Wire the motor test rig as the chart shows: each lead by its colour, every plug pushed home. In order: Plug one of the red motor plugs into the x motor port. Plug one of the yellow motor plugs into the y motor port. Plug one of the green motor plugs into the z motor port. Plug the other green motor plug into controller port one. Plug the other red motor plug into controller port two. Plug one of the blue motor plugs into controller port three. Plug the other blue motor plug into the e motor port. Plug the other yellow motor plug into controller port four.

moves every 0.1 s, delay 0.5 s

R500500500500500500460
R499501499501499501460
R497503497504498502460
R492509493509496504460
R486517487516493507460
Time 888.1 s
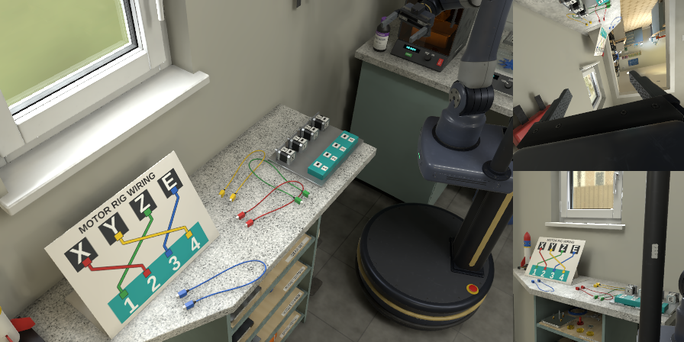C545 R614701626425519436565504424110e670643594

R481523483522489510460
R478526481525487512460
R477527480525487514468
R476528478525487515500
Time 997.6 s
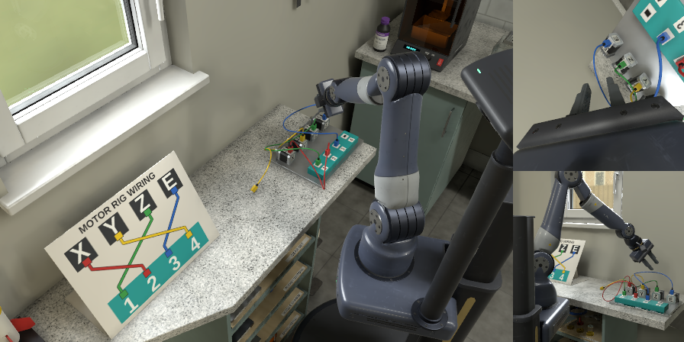C545 R548743582482571568535570437032e577647480

R472499483511474490500
R473500482508474492500
R475501481507473492500
R475502480508472491500
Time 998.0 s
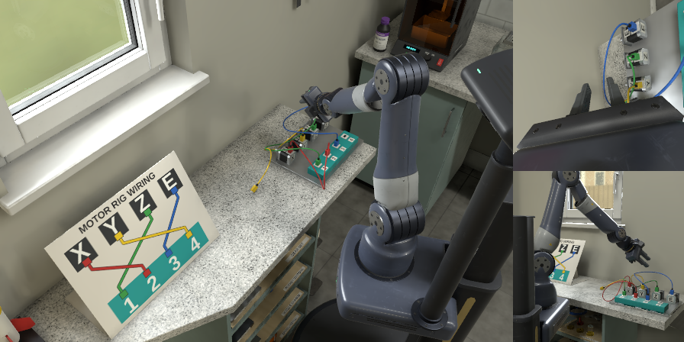C545 R537741577470560574567569472032e576646478

R475502478509471490500
R475501477509470490500
R477501477509470490500
R479502477509470490500
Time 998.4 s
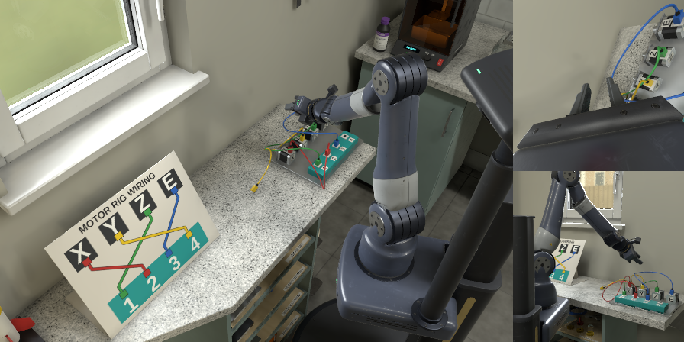C545 R526740572454553571581559508032e575647478

R480503476508470490500
R482503476508470491500
R485504476508470491500
R486505476507470490500
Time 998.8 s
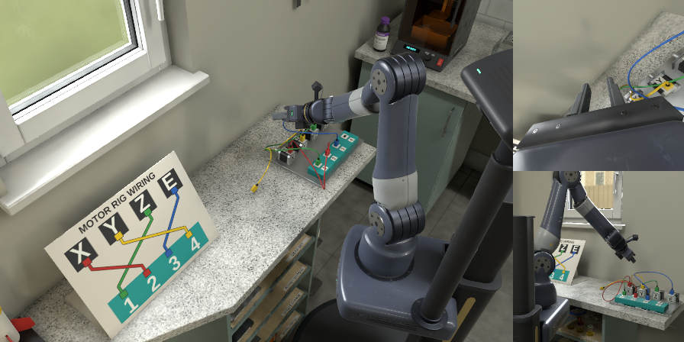C545 R513741562433554551574541554032e574647479

R487506476507470489500
R489507477507470490500
R492509478507471490500
R493511478507470489500
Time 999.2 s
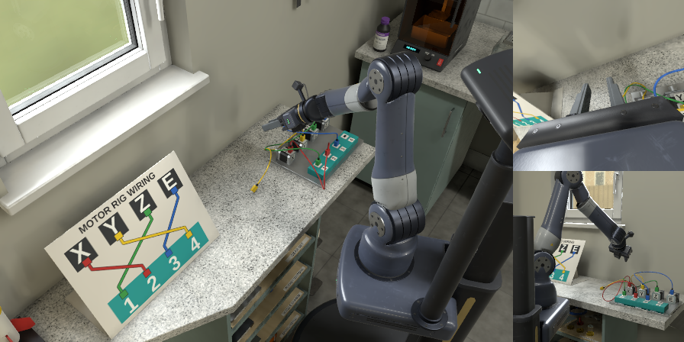C545 R504742552424560526547522585032e573648481

R494513479507470489500
R495517480507470489500
R497522481507471489500
R499528482506472489500
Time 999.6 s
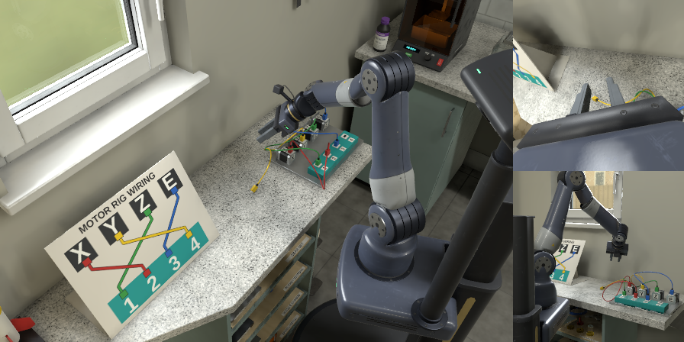C545 R498745542429570500507507599032e569649484

R500534485505475490500
R501536490505479492500
R501528494503487495500
R501514498
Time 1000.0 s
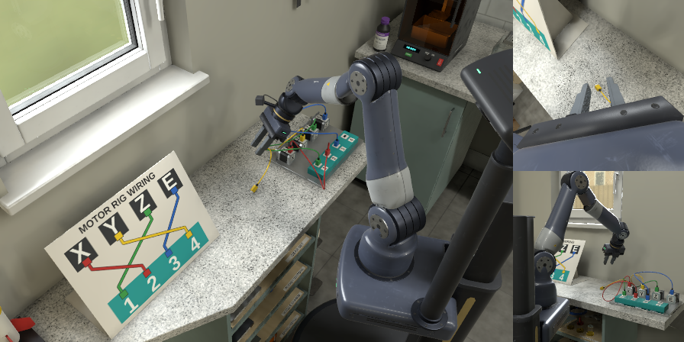C545 R495751533447582480463499593032e563652487

R501505499
R501501500500502501500
R500500500
hold
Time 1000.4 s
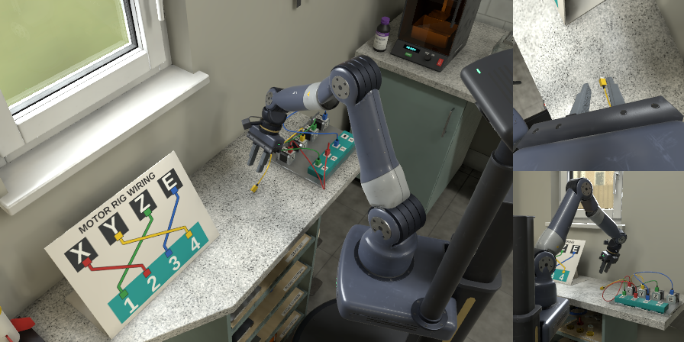C545 R495765527470591471431500573032e553658492

hold
hold
hold
hold
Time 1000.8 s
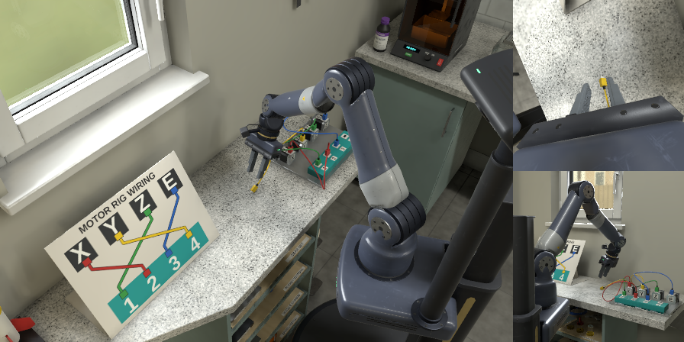C545 R495769526471591471429501571032e551660494

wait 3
R501500500
hold
hold
R501501500499501498496
R501504501497502496500
R500508502494505493500
R499512502491507490500
R499514502489509487500
R499515502487510485500
R499515501487510484500
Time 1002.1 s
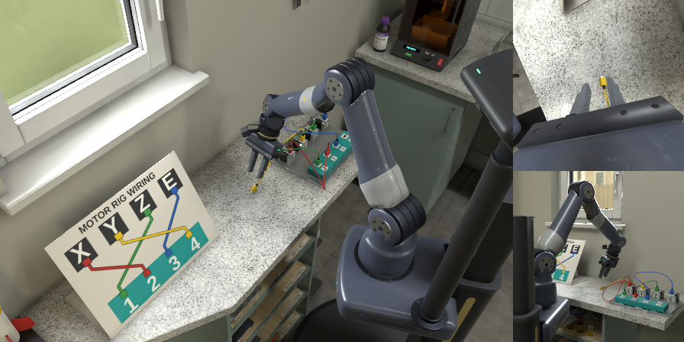C545 R495769526471591471430501571032e551660494

R500514500487510485500
R500513499489509488500
R500514499492506491500
R500513498496503495500
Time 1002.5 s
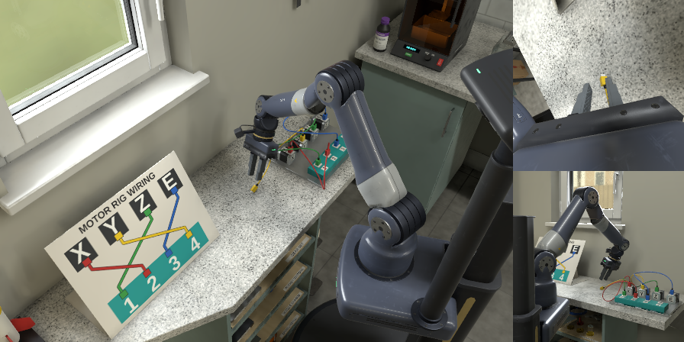C545 R494774527481590461439520576028e546667500

R500510498
R500506499
hold
R500501500
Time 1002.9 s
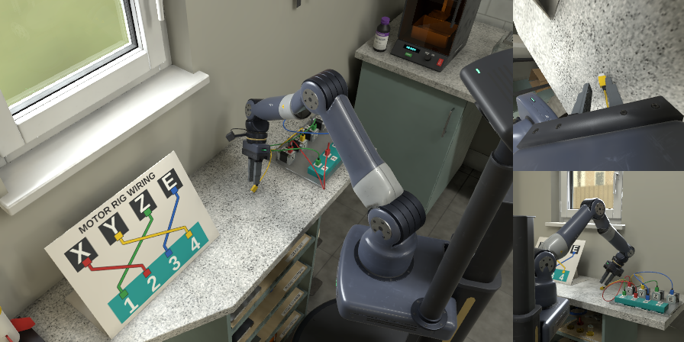C545 R494780528493585447456545578028e539679508

hold
hold
R501499499
hold
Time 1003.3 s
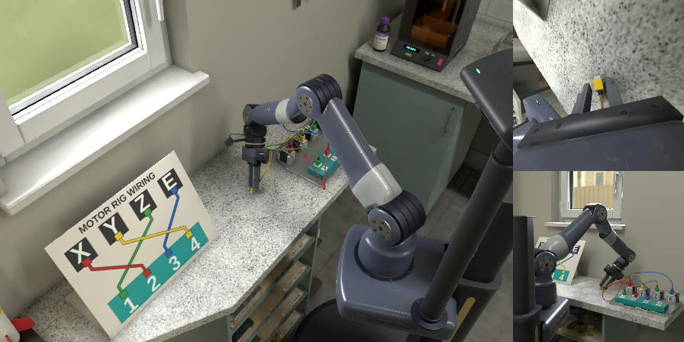C545 R494786527496582443462551577028e537683510

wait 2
R501499499
R501498498
R501498498
hold
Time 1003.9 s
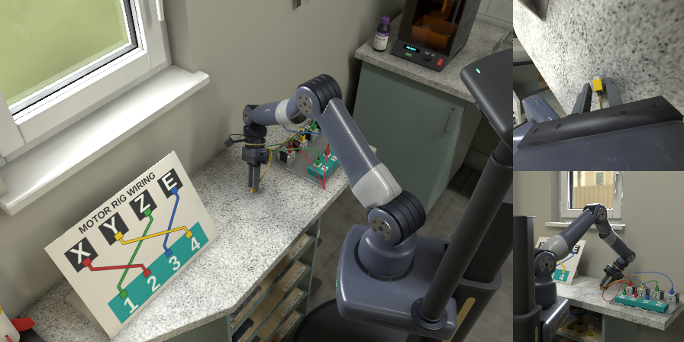C545 R494786527496582443462551577028e537683510

R501499499
hold
R501499499500500500472
hold
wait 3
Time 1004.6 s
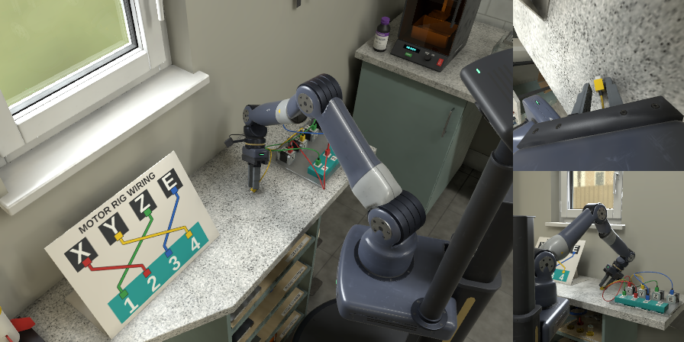C545 R494785526496582443462551577028e537683510

R501497500
R501493500
R500484500
R499474498500500501500
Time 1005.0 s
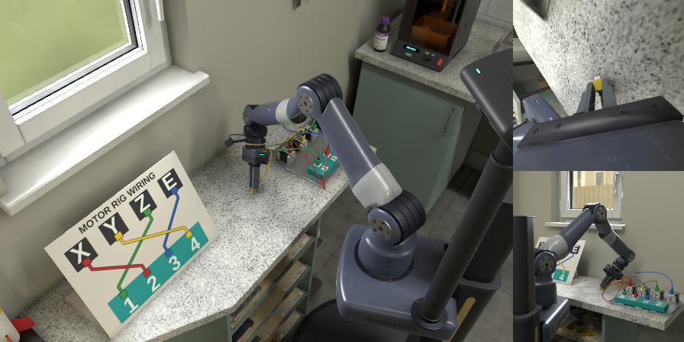C545 R494785526496582443462551577015e537682510

R493460490500497505500
R488450482500494509500
R489443482501490512500
R494441487503488515500
R506445498506485519500
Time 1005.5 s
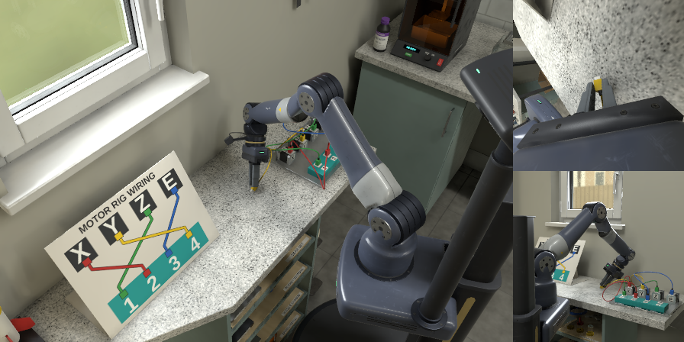C545 R494782527496582443462551577015e538681509

R517453509509482521500
R528464520512480521500
R534477526515481520500
R538486531517480519500
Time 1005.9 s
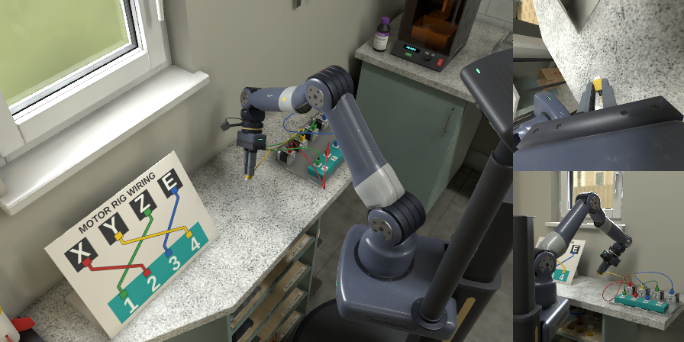C545 R489762521491582444450545574015e542669500

R541493533518480517500
R544498536520480516500
R544500537521480515500
R546502537523480514500
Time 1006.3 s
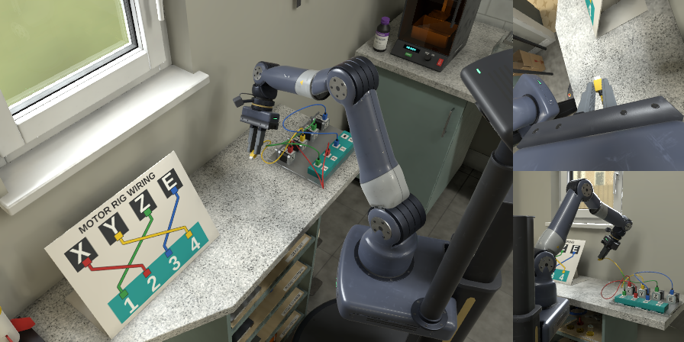C545 R496742524480585452423517561015e555657492

R547504537524480512500
R548506536525481510500
R548508535525482508500
R549509534526481507500
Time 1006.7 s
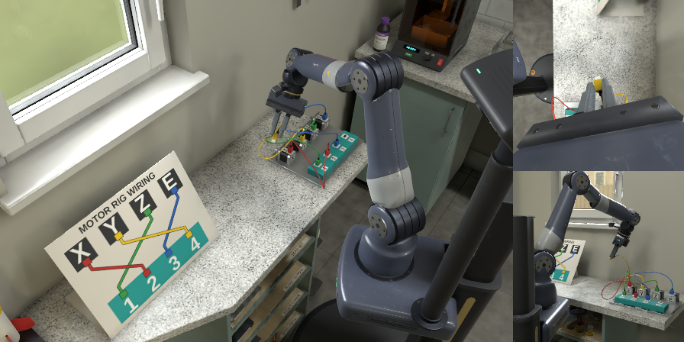C545 R513738539469589468408481535015e567652488

R548511532527481505500
R549514531528482503500
R549517528527482501500
R548523523526482500500
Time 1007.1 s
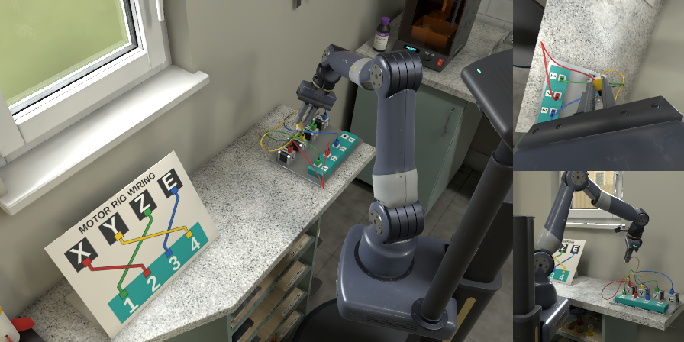C545 R531739553460591486408460502015e577650487

R545529518525483498500
R540535512523485496500
R534539506520487496500
R524536502515490496500
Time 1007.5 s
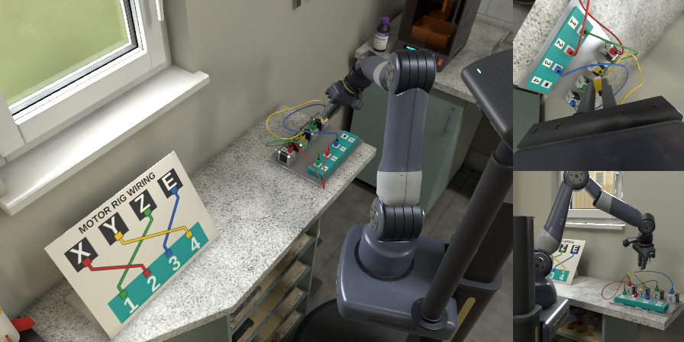C545 R556744569453587513419462456015e585650489

R513527501509494497500
R504516500
R501509499
R499503499
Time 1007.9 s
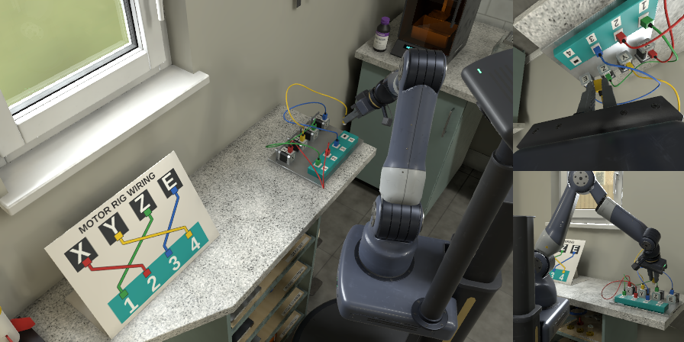C545 R576756577450581531432486428015e594654496

hold
hold
hold
hold
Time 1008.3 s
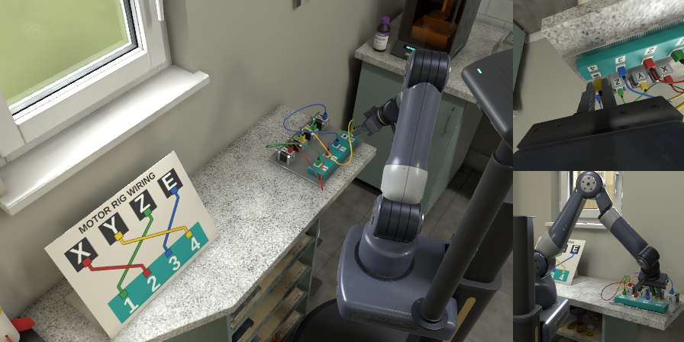C545 R583769578450578537440500420015e599659503

hold
hold
hold
hold
